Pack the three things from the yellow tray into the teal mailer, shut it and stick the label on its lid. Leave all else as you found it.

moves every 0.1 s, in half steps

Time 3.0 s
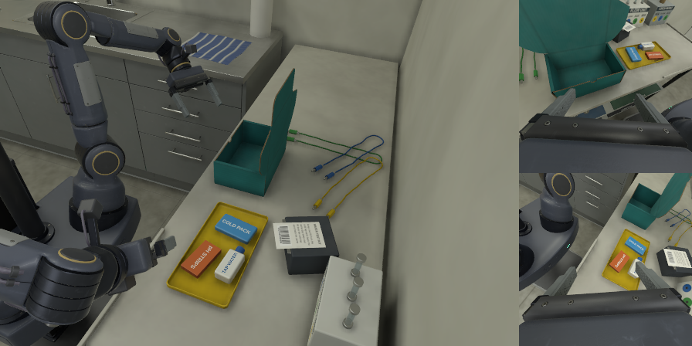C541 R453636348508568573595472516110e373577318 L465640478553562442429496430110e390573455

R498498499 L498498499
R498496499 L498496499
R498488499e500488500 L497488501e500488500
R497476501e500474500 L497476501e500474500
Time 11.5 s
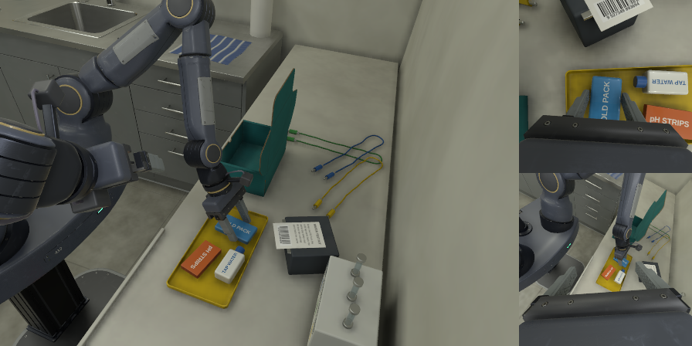C541 R453591348508568573595472516110e373531318 L497677395540589479454500411059e464559449

L497498501500500500497
hold
L500500500500500500497
hold
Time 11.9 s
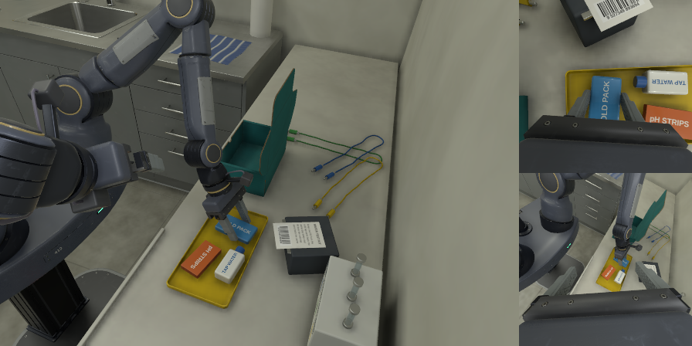C541 R453591348508568573595472516110e373531318 L497677395540589479454500411056e464559449

L497500501500500500497
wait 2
L497480501
L497458501498500499500
L492436507491504495500
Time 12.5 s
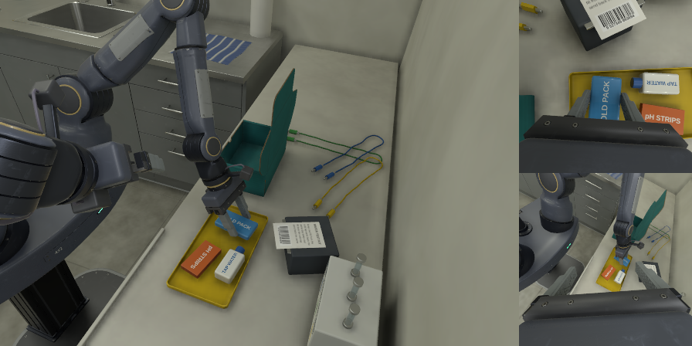C541 R453591348508568573595472516110e373531318 L497671395541589477453499412056e460555449

L483426518481508492500
L471426541479508493500
L461434563481506494500
L464440578487506495500
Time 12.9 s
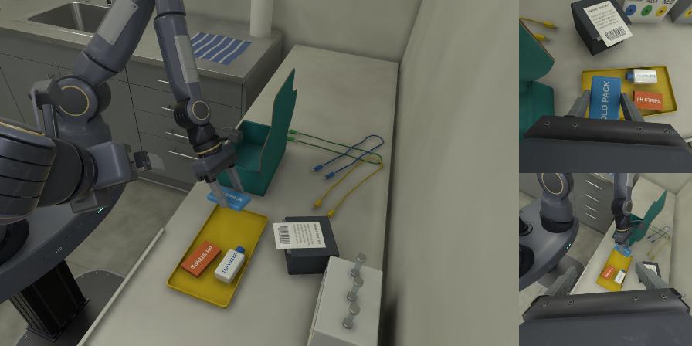C541 R453591348508568573595472516110e373531318 L491656406544582463448489415056e445546466

L473446588
L488452594
L502460597
L517474598504498502500
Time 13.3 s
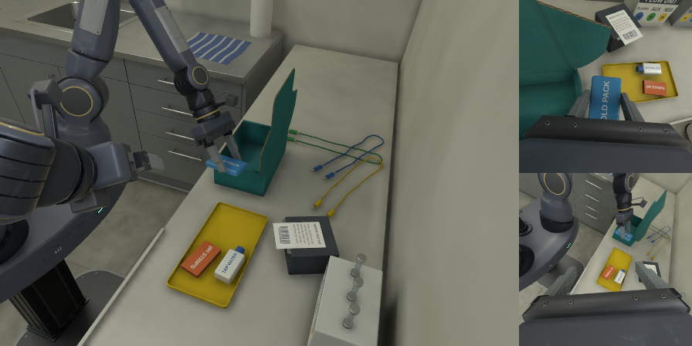C541 R453591348508568573595472516110e373531318 L489646426544582462447489416056e424536469

L528488602508498502500
L541502600510498503500
L549514598511496504500
L554524593513496505500
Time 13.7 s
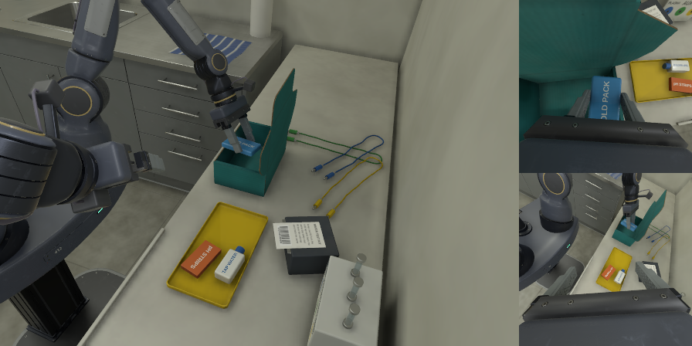C541 R453591348508568573595472516110e373531318 L498647445542585468449493414056e424536469

L552528583514496503500
L547526569514494503500
L536520551511496504500
L519510528506498501500
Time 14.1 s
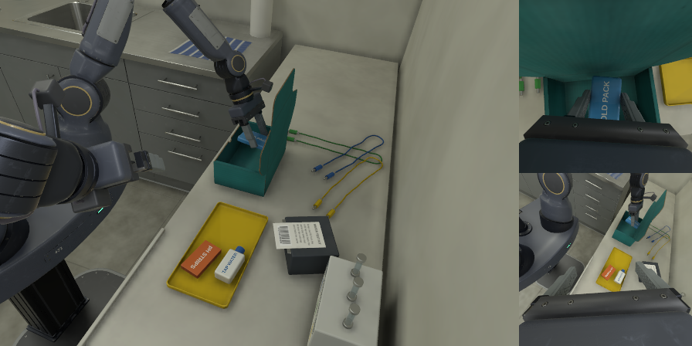C541 R453591348508568573595472516110e373531318 L508653460540589477452499413056e435540469

hold
hold
hold
hold
hold
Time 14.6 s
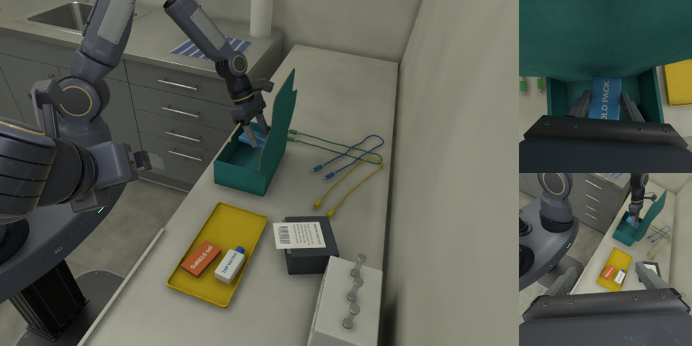C541 R453591348508568573595472516110e373531318 L509653462540589478452500412056e435541469

L497498496
hold
hold
hold
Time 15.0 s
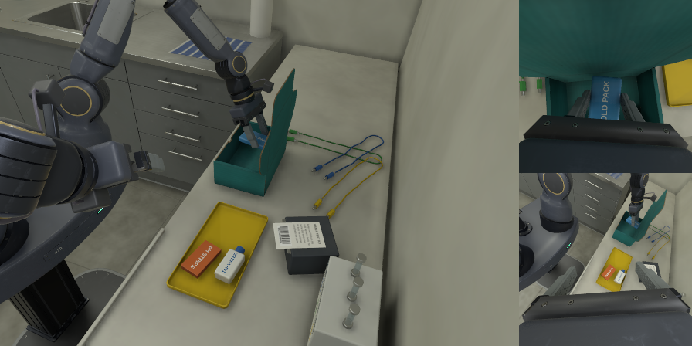C541 R453591348508568573595472516110e373531318 L509653461540589478452500412056e435541469

L495520497e511512513
L493544496500498500500e523524520
L494560499e534532525
L496562500e537538529
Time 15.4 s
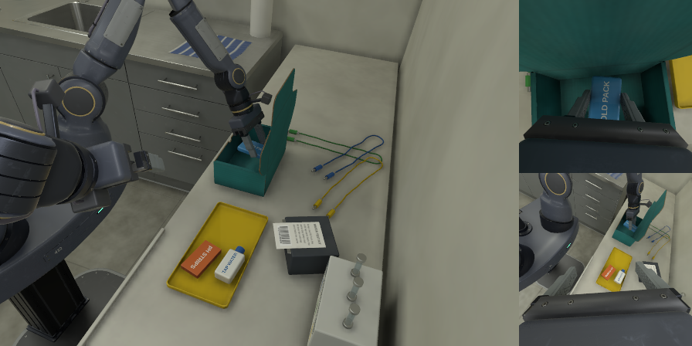C541 R453591348508568573595472516110e373531318 L508664461540589478453500412056e440545472

L497562501e535542533
L497560501e531546535
L498546499
L498532499500500500516
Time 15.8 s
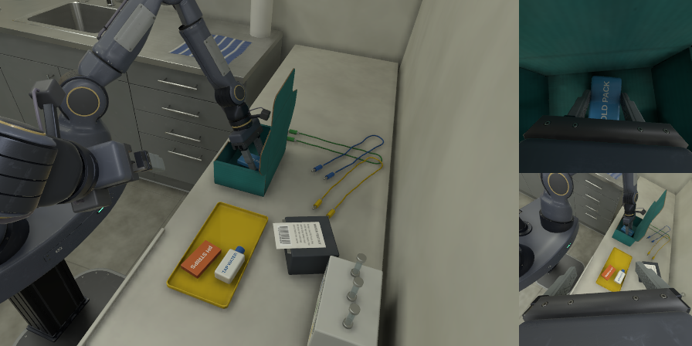C541 R453591348508568573595472516110e373531318 L508675461540589478453500412056e446554479

L497516501
hold
hold
L496498498
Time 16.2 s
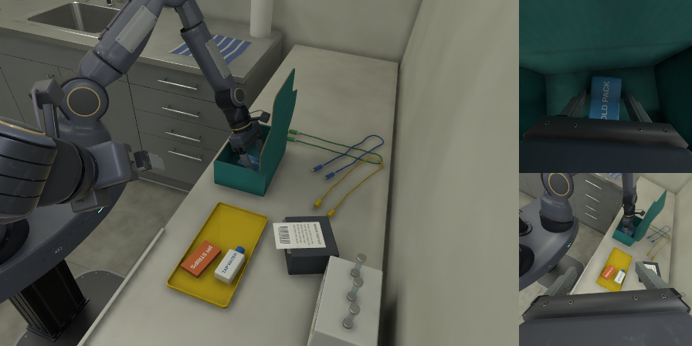C541 R453591348508568573595472516110e373531318 L508677461540589478453500412072e447556481

hold
hold
hold
L497476501
L497454501
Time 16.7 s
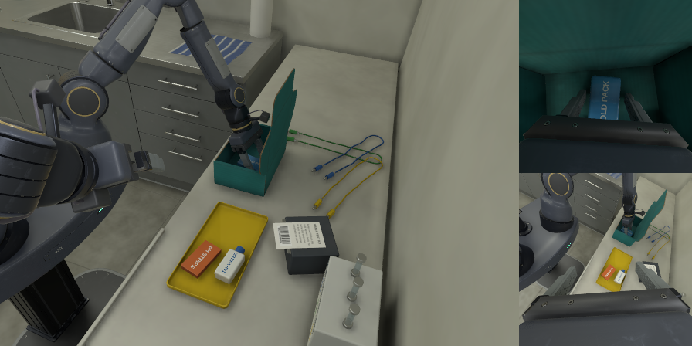C541 R453591348508568573595472516110e373531318 L508675461540589478453500412072e447555480

L498442499
L498438499
L498428499
L497426494501500498500
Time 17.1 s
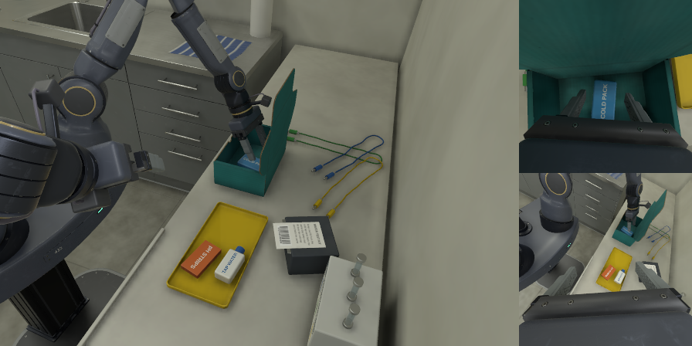C541 R453591348508568573595472516110e373531318 L508662461540589478453500412072e440545472

L491432475498502492500
L483444452493506487536
L474460427493506487500
L467476407494504490500
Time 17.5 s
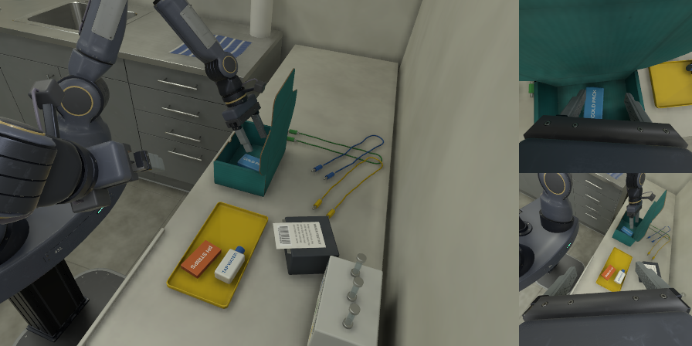C541 R453591348508568573595472516110e373531318 L505650451546585474450501413072e430538470

L464490396496504491500
L464498396497504494500
L463502397497502496500
L462506395497502496500
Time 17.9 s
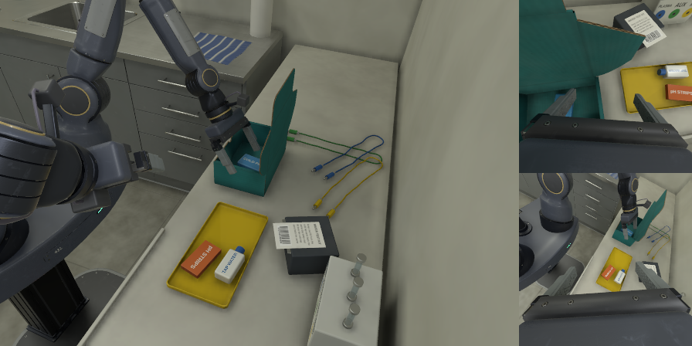C541 R453591348508568573595472516110e373531318 L497649429549582471448501414108e429537467

L459508396
L461510397500502500500e536504458
L460512398e539504446
L459514400501502503500e542508441
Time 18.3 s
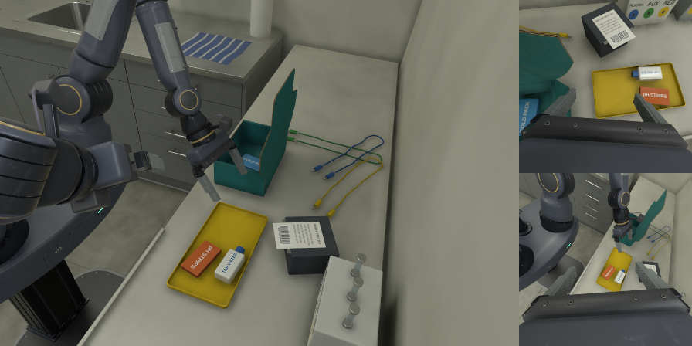C541 R453591348508568573595472516110e373531318 L489652406550582471448501415108e436538459

L459514400501502503500
L457514399503502504500
L455518403503502506500
L456524405505502512500
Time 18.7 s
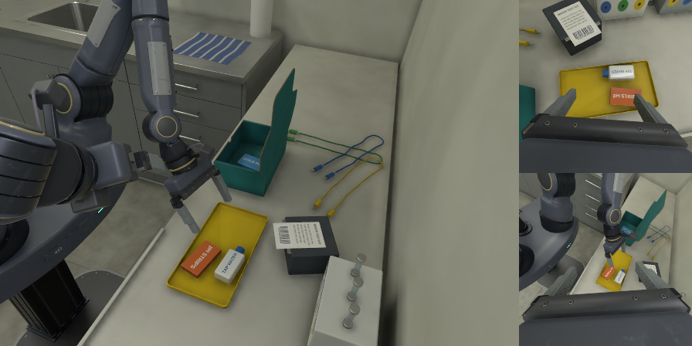C541 R453591348508568573595472516110e373531318 L480655384546584472446501416108e445541443

L467532427507500513500
L476536448507500513500
L488524473504500509500
hold
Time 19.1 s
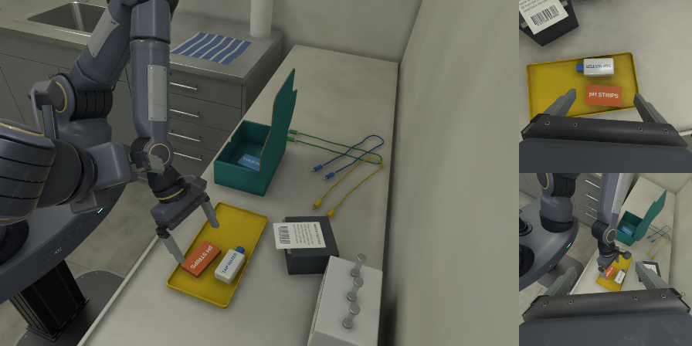C541 R453591347508568573595472516110e373531318 L475662372539589476446501416108e449545430

hold
hold
hold
hold
L500500504
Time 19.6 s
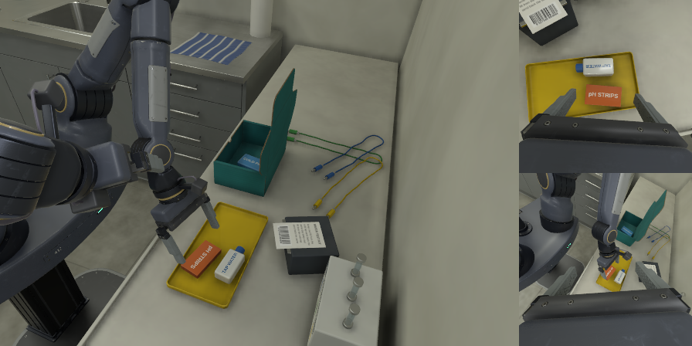C541 R453591348508568573595472516110e373531318 L475662372538589476446500416108e449545430

hold
hold
hold
L504522500
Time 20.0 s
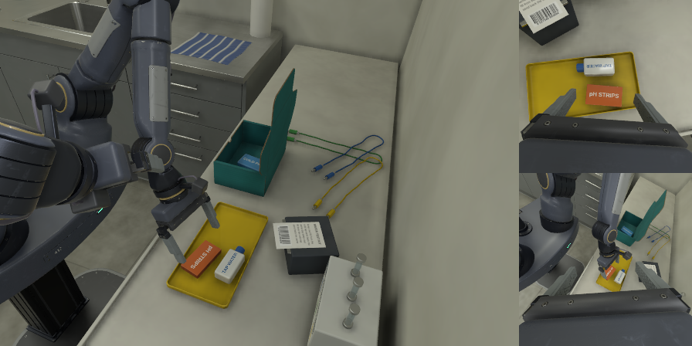C541 R453591348508568573595472516110e373531318 L475662373538589476447500416108e450545430

L512546500
L513556498
L509550496
L505538496
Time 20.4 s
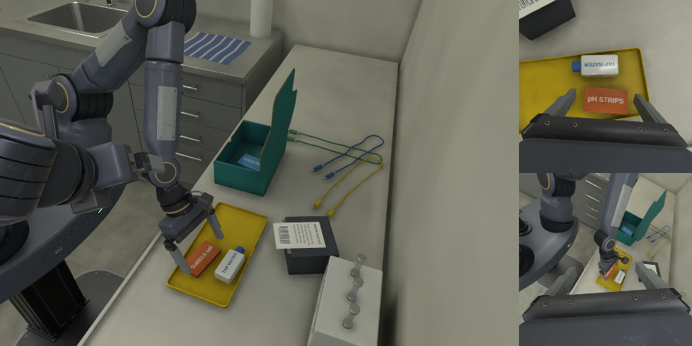C541 R453591347508568573595472516110e373531318 L477673372538589476446501416108e458553425

L504528497
L502516501
hold
hold
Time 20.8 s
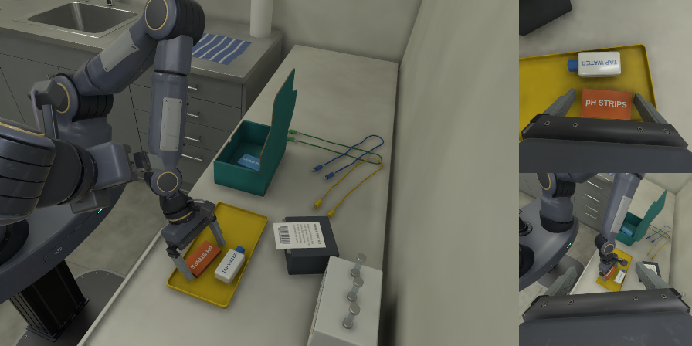C541 R453591348508568573595472516110e373531318 L478677372538589476447501416108e461557424

L498498499498500499497
hold
hold
L497498501500500500497
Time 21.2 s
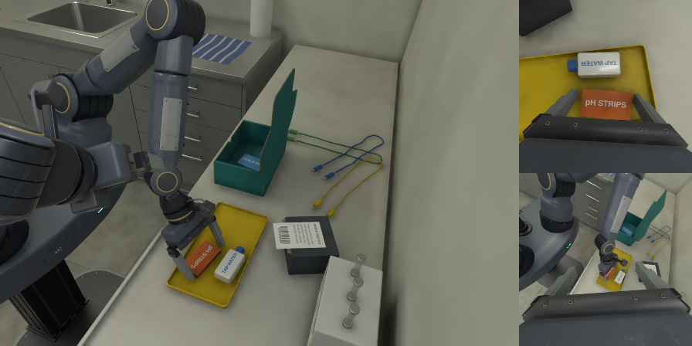C541 R453591348508568573595472516110e373531318 L478677371539589476447500415105e461557425

hold
L499500502500500500497
L499500502
L499498502500500500497
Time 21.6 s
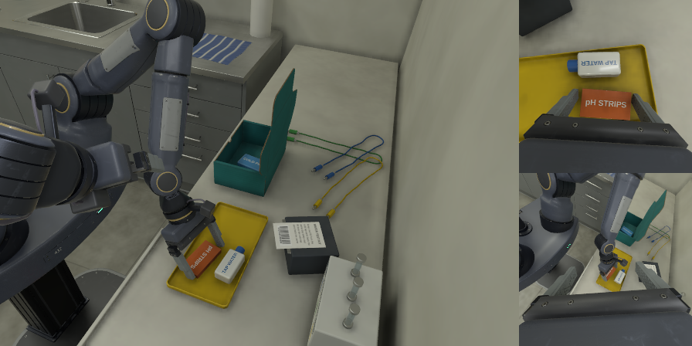C541 R453591348508568573595472516110e373531318 L478677371539589476447500415099e461557425

L497498501
L497498501500500500497
hold
L499500502500500500497
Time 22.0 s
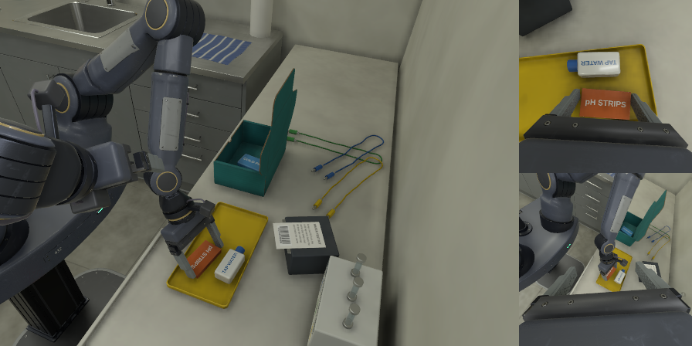C541 R453591348508568573595472516110e373531318 L478677371539589476447500415093e461557425

hold
L499498502500500500497
hold
hold
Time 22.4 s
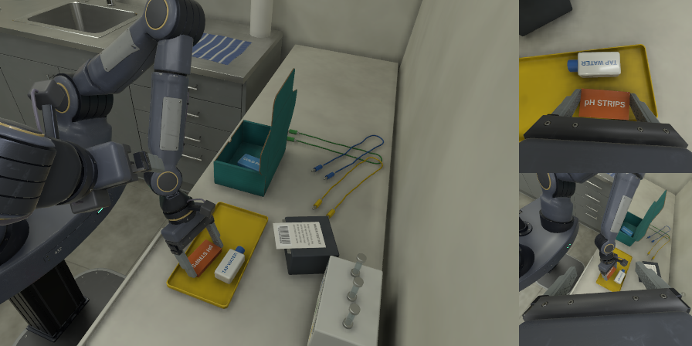C541 R453591348508568573595472516110e373531318 L478677371538589476447500415089e461557425

hold
L497500501500500500497
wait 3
L499478502
L500456504498500499500
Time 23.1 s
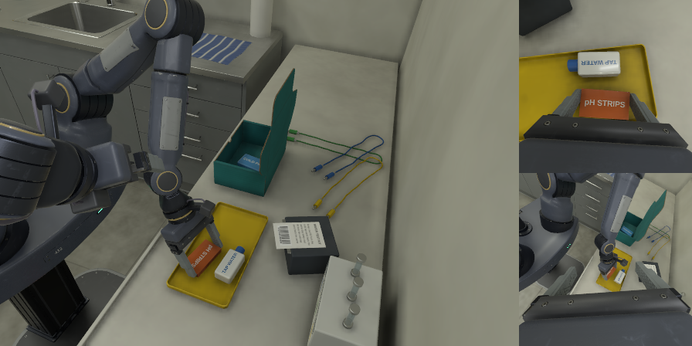C541 R453591348508568573595472516110e373531318 L478677372538589476447500415088e460556425

L507440520494502494500
L515436540490504492500
L524442565488504493500
L530450587489504494500
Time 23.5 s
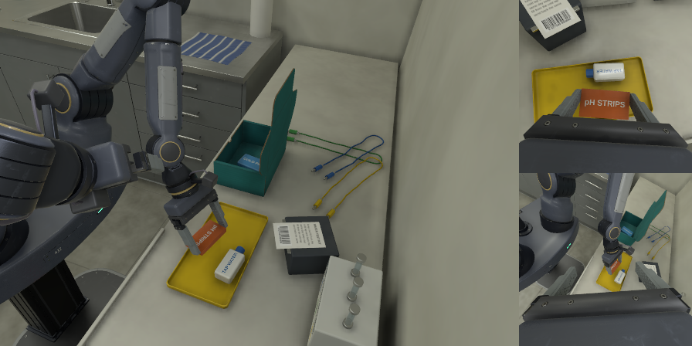C541 R453591347508568573595472516110e373531318 L481664377541586471445498417088e452546439

L530454599493502496500
L528456602495500497500
L527460601
L525464600498498499500
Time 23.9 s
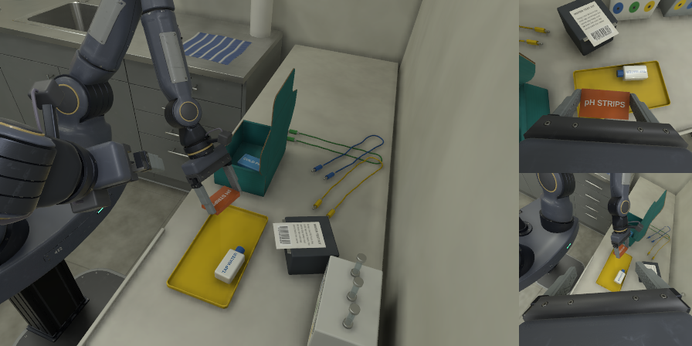C541 R453591348508568573595472516110e373531318 L488654401543583465444495417088e439539457

L527466601
L528470607501498498500
L529478605502496501500
L532488609505494503500
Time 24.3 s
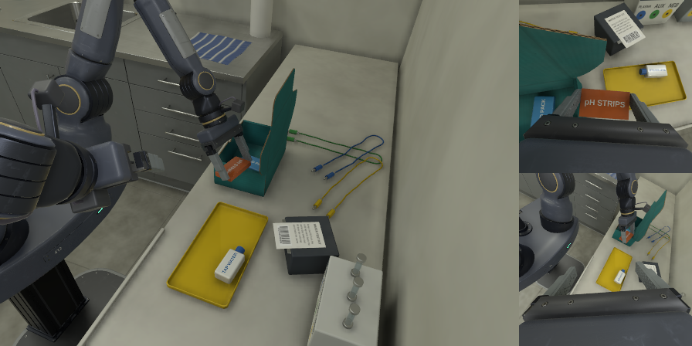C541 R453591348508568573595472516110e373531318 L495647424544583466446495416088e427534462

L534498605507494504500
L536510604507494504500
L538520605509494505500
L539526603511494506500
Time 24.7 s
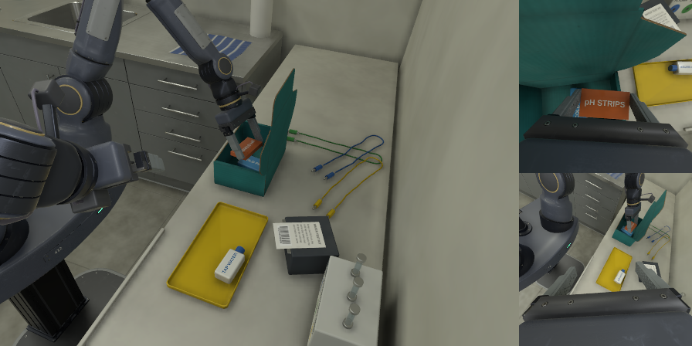C541 R453591348508568573595472516110e373531318 L503649447542586472449497414088e430536463

L535524585509494505500
L525518562507494504500
L513510534505496503500
L503502511
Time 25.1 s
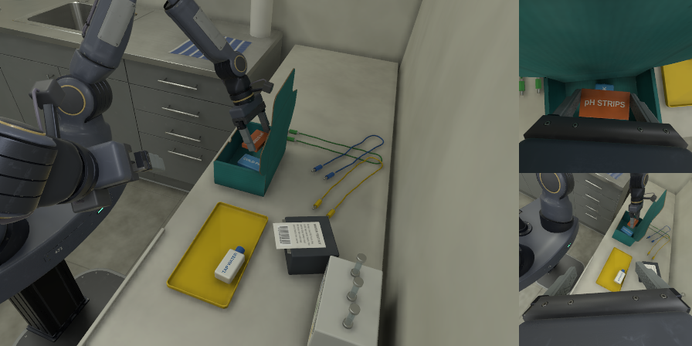C541 R453591348508568573595472516110e373531318 L509654461540589478452500412088e438540463

hold
hold
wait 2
L496498498
L496498495
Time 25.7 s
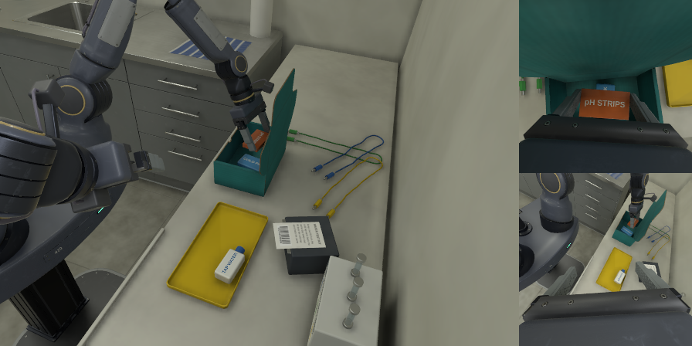C541 R453591348508568573595472516110e373531318 L509654461540589479452500412088e438540463

hold
hold
hold
L497516501
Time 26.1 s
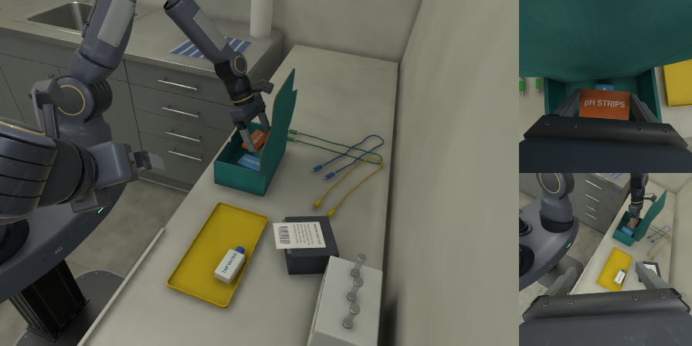C541 R453591348508568573595472516110e373531318 L509653461540589479452500412088e438540463

L495538502
L496552500e529528527
L498552499
L497552501
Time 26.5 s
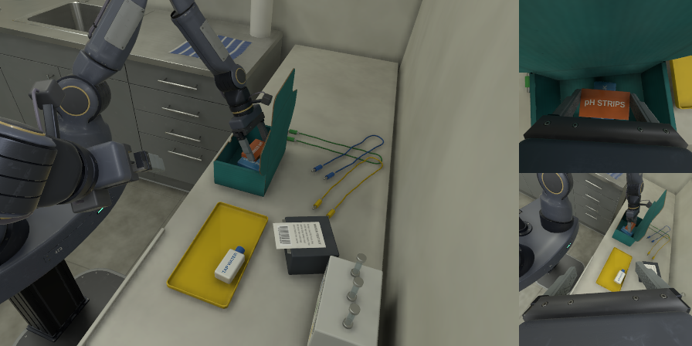C541 R453591348508568573595472516110e373531318 L509662461540589479452500412088e443545467

L497548501
L497536501
L498524499500500500518
L498512499
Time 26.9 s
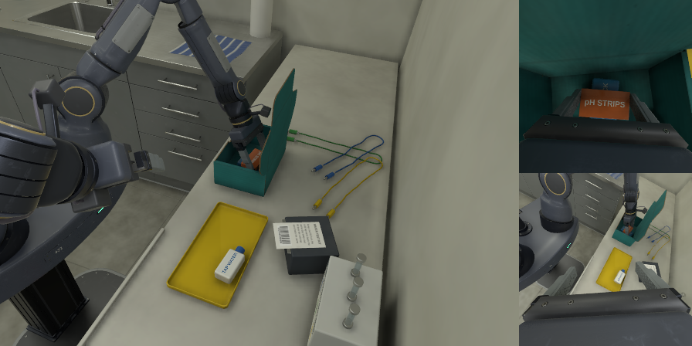C541 R453591348508568573595472516110e373531318 L508672461540589479452500412088e448551472

hold
hold
hold
hold
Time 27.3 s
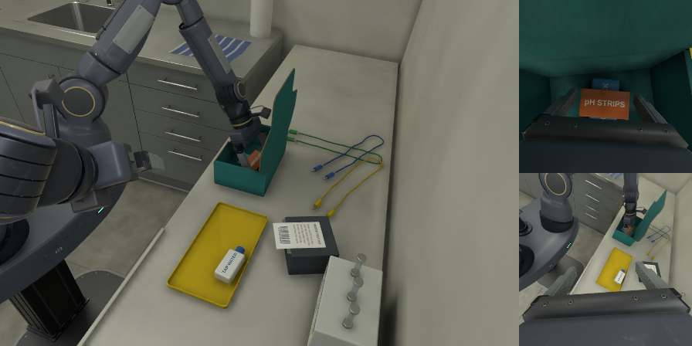C541 R453591348508568573595472516110e373531318 L509673461540589479452500412106e448551473

hold
hold
L498478499
L498456499
L496440498
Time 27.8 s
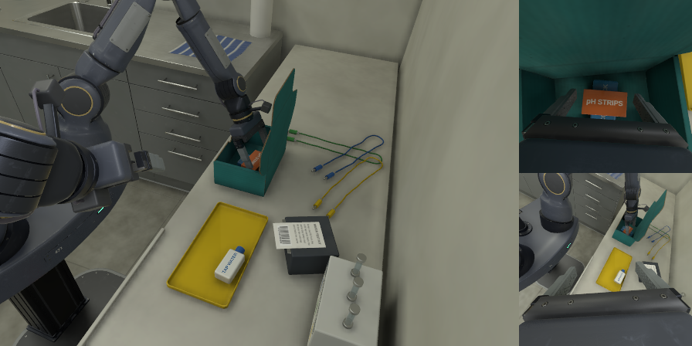C541 R453591348508568573595472516110e373531318 L509668461540589479452500412106e446548470

L496436498
L496434495498506499500
L491438488498512499500
L476448469499522497500
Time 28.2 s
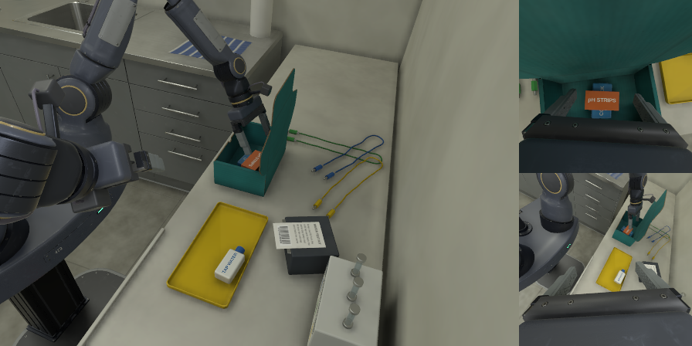C541 R453591348508568573595472516110e373531318 L507653459539589475447500415106e438540464

L461462447499532497497
L449476427496536498500
L447488418496536498500
L446496411498536499497
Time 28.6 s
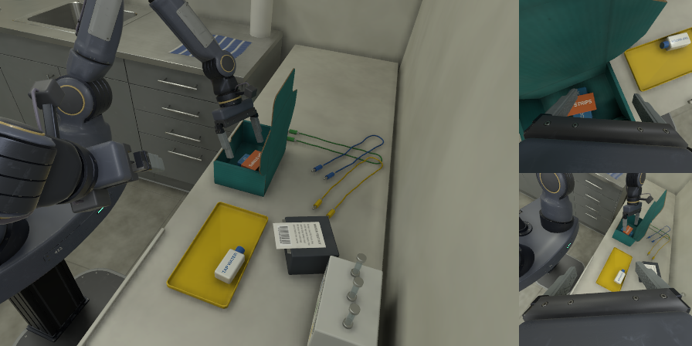C541 R453591348508568573595472516110e373531318 L497649443533588464426500432100e430536464

L448500408498536499500
L452502408498538499497
L455502407498538499500
L460504410498536499497
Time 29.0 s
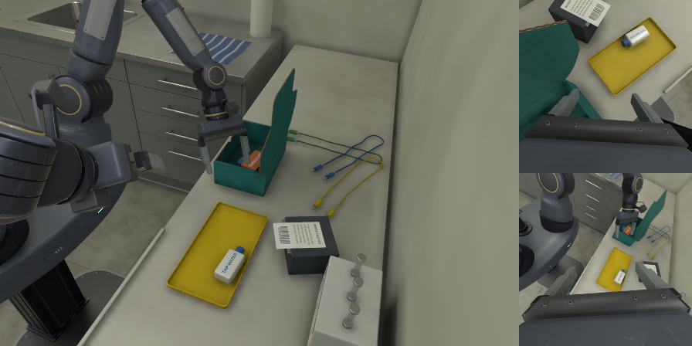C541 R453591348508568573595472516110e373531318 L488650425524587457412500452097e429535462

L470506413498536499500
L477506412498538499497
L484504416498536499500
L491504420498536499497
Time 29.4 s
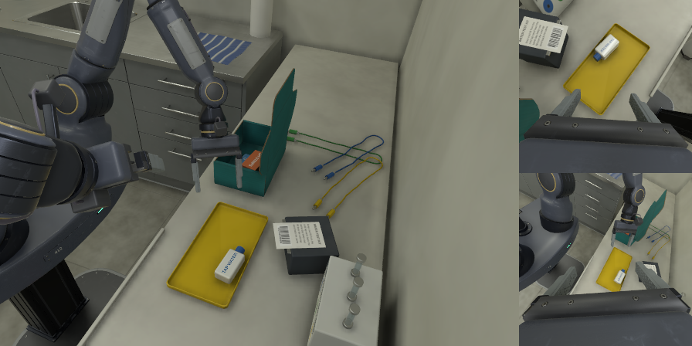C541 R453591348508568573595472516110e373531318 L483651404510587451402501482088e436537457

L499504422498536499500
L508504422498536499497
L515504426498536499500
L521504429498536499497
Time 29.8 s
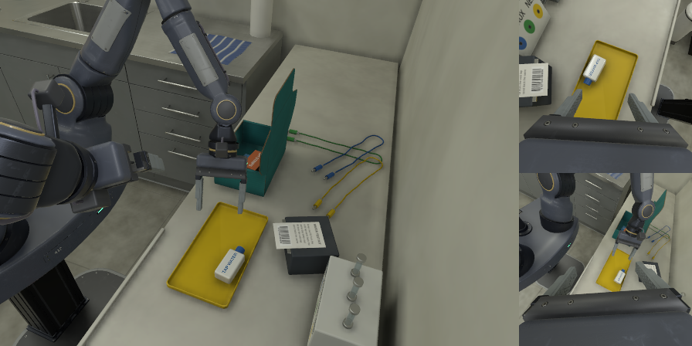C541 R453591348508568573595472516110e373531318 L485653387496586449400501510082e446542448

L526506432498536499500
L531512435500536500497
L533518440499536502500
L522524455499530502497
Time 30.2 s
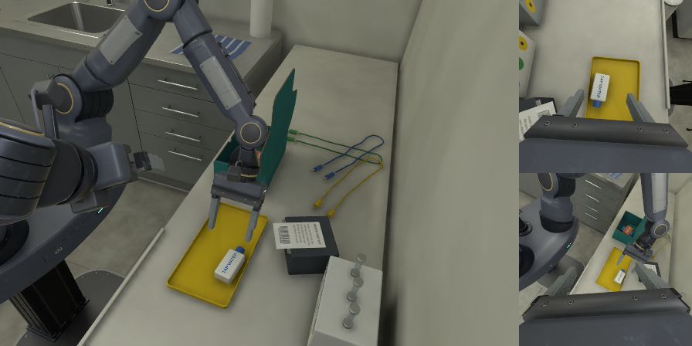C541 R453591348508568573595472516110e373531318 L492656373482586452407500536076e456550438

L512528470499522502500
L503518486498512499497
hold
L497498501500500500497
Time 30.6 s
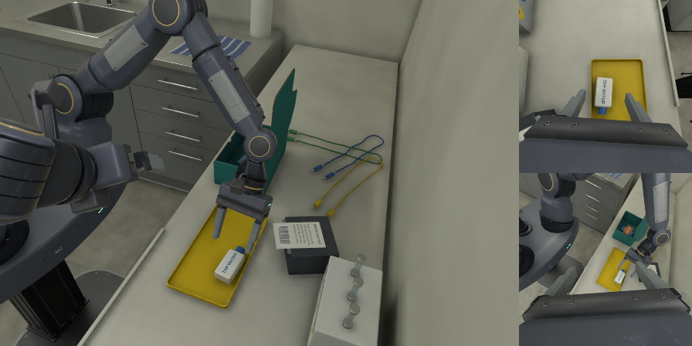C541 R453591348508568573595472516110e373531318 L493659370478586453410500543073e461555434

hold
L500498500500500500497
L499498502
L497500501500500500497
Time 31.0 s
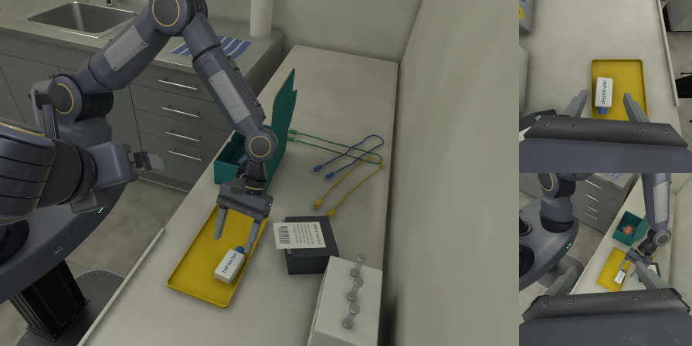C541 R453591348508568573595472516110e373531318 L493659370477586453410500543064e461556434

hold
L497498501500500500497
hold
L497510496500500500497
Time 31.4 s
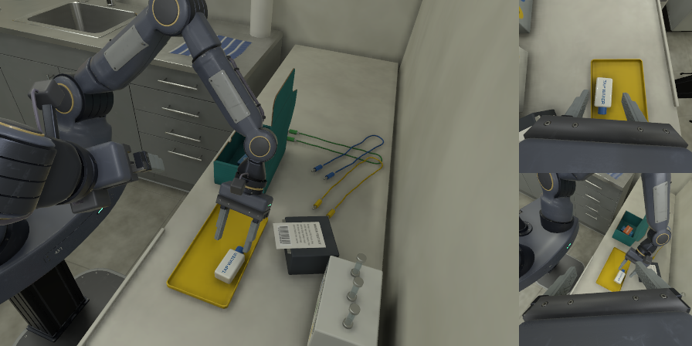C541 R453591348508568573595472516110e373531318 L493660370477586454410500543058e461556434

L495534488
L493550483
L493550485
L492542489
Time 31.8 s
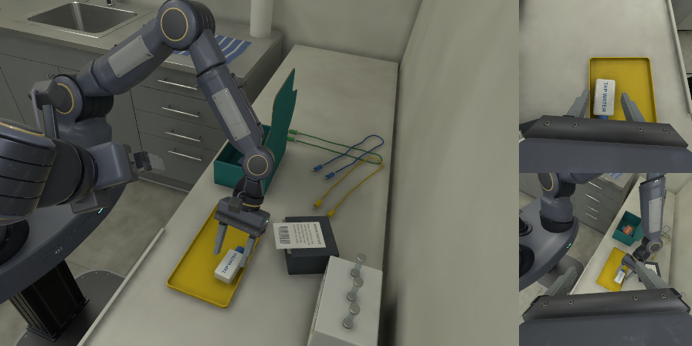C541 R453591348508568573595472516110e373531318 L492670367477586454410499544058e465561430

L495532493
L496522495
L498508499
hold
